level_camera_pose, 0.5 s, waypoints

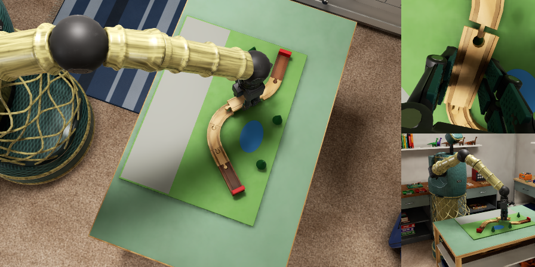R 193 1350 533, 4 100 2, 46 0 -89, 39. Camera 1409, 4 96 29, 100 -4 0
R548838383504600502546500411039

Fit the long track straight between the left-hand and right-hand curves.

R549840383505600502542500409030
